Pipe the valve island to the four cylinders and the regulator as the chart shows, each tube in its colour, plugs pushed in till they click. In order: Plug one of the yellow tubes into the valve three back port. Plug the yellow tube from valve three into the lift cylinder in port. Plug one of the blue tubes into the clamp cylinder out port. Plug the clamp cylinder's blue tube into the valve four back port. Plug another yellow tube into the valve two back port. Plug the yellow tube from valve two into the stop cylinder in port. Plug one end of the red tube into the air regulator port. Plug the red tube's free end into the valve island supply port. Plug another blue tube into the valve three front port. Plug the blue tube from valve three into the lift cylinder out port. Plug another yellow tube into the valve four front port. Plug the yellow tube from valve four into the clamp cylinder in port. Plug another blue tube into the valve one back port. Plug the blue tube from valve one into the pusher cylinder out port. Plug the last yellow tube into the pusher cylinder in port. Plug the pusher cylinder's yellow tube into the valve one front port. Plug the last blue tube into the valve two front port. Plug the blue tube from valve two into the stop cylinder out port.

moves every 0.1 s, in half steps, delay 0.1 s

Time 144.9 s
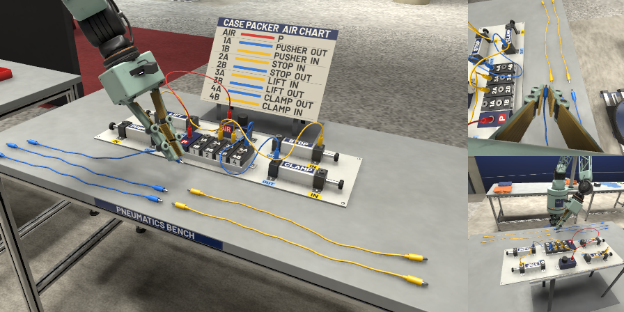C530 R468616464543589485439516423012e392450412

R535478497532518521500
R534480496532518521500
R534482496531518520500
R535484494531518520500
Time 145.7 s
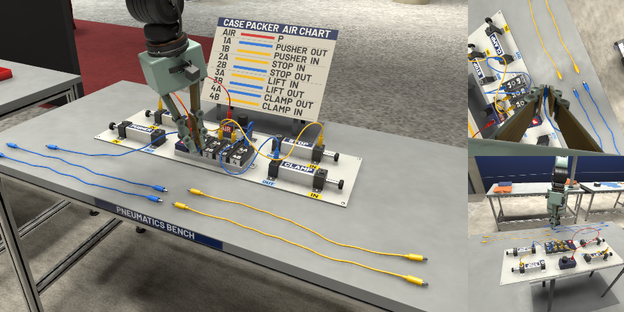C530 R482609462517597517416523452012e410443389

R531494496529516519500
R531494496529516519500
R531496496529516519500
R532498497530516517500
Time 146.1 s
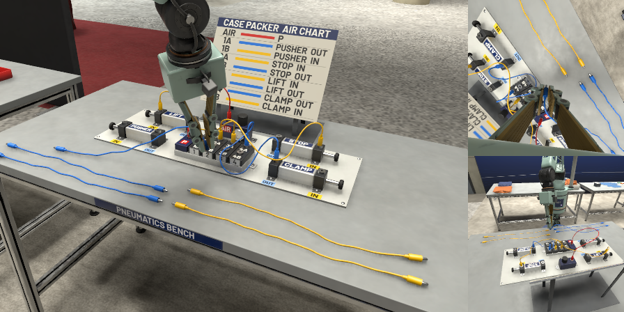C530 R488608461508594534408519467012e419443381

R533500500530516517500
R534500501532518518500
R534502504533518520500
R533506509533518520500
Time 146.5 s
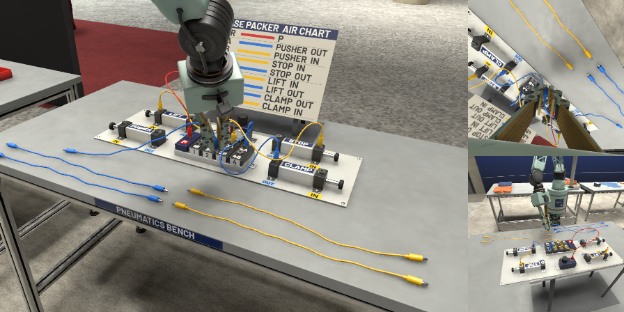C530 R495608461501586552402512483012e429448374

R529510516532518518500
R524518524532518518500
R516522536529516516500
R506528552
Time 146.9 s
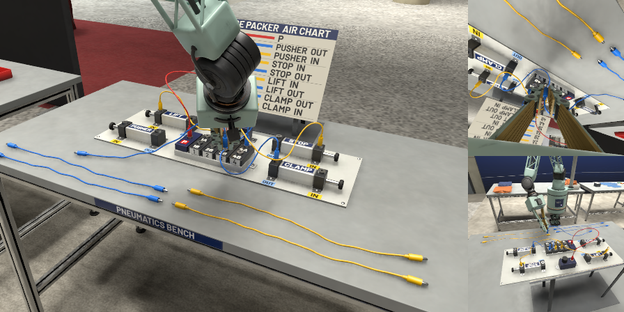C530 R500611467498573568400500497012e439457371

R501530561507504501500
R500524559
R498518550
R497514541
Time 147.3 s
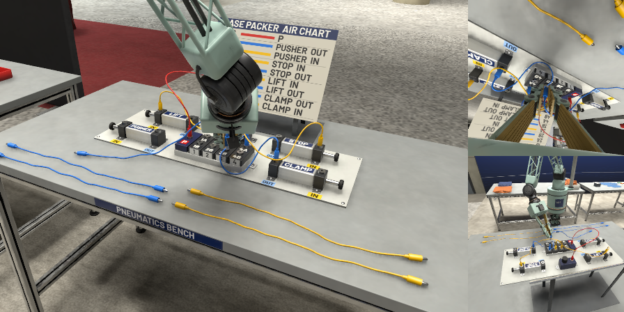C530 R500617479498571570400500498012e440464379

R499510534
R500508527
R499506518
hold
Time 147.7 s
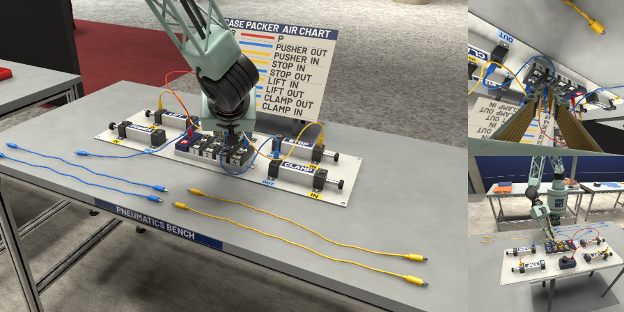C530 R500619485499571570400500498012e440467383

hold
R500498500
hold
hold
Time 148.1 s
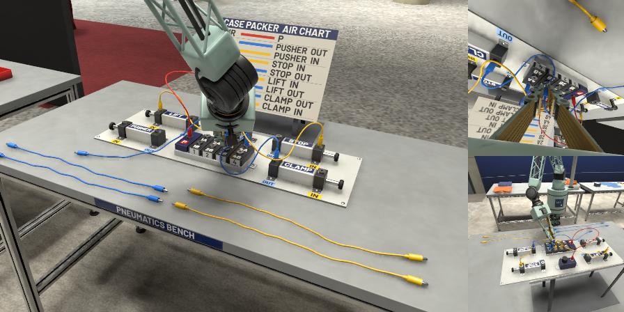C530 R500618485499571570400500499012e439467383

R497502503
R496504504
R497506503
R500504500
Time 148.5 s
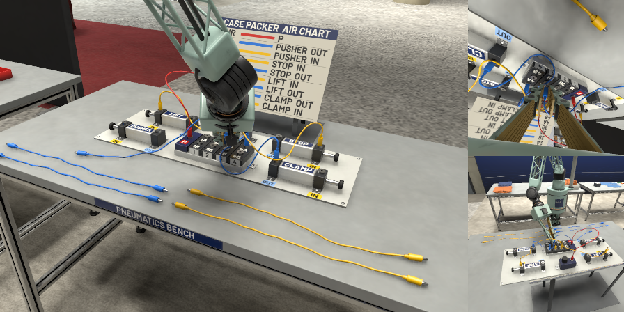C530 R499619485499571570400500499012e439467383

R504504496
R508502491
R511500488
R512500487
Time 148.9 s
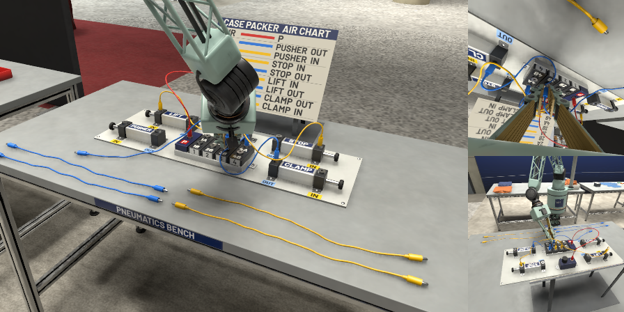C530 R501620484499571570400500499012e440468382

R514502488
R514504488
R509504490
R507502493
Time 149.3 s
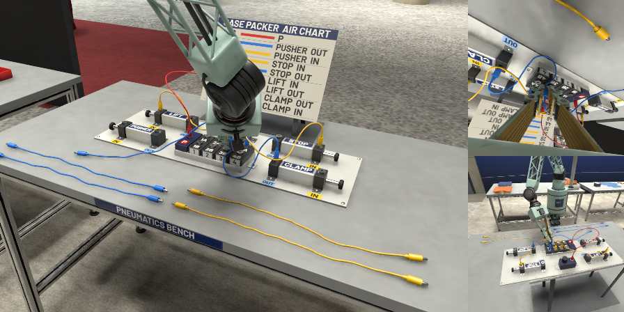C530 R503620481499571570400500498012e442468381

hold
hold
R496494504
R492490509
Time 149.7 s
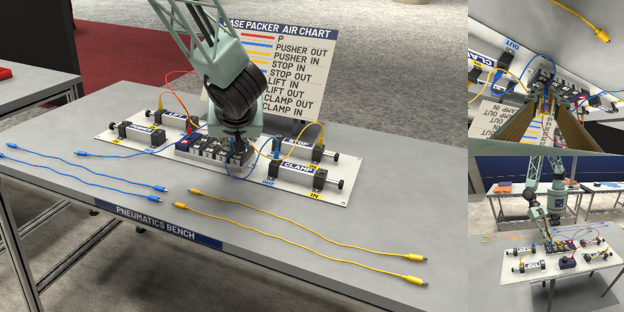C530 R504620481499571570400500499012e442468381

R485490513
R484494518
R486496515
R492498509
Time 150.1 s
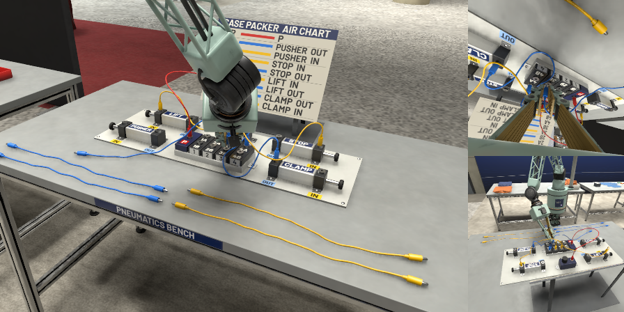C530 R501619484499571570400500499012e440467383

R496500504
hold
hold
hold
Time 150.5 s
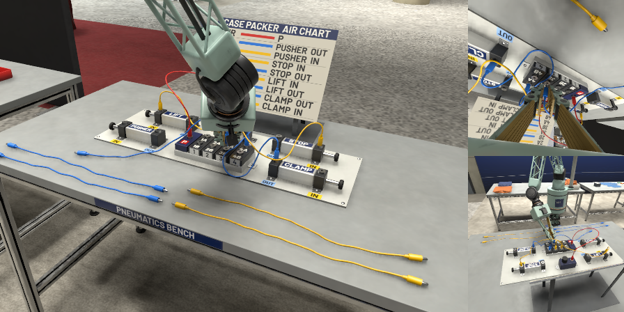C530 R500619485499571570400500499012e440467383

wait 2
R499502499
R499506499
R500508500
R500510500
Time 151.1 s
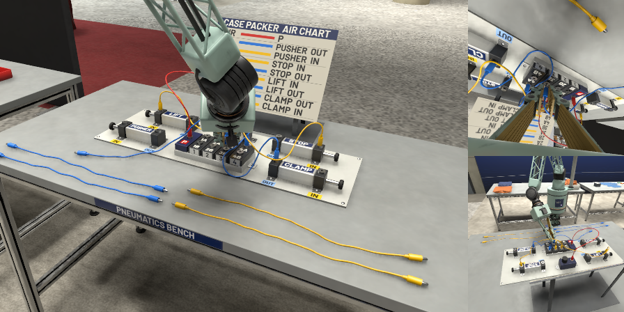C530 R500620485499571570400500499012e440467383

R500512500
R500512500
R500514500
R500516500500500500500
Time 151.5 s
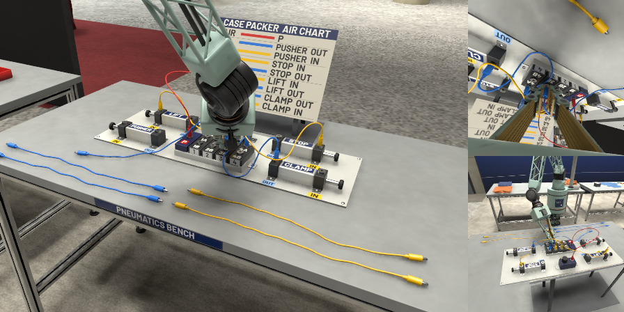C530 R500621485499571571400500498012e441469383

R500518500
R501520499
R500522500
R500524500
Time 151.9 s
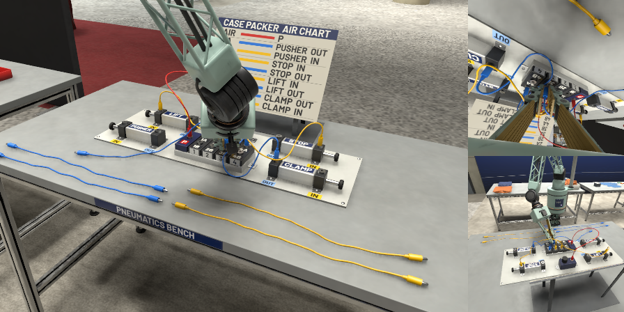C530 R500623485499570572400500498012e442470384

R500518500
hold
hold
R500506500
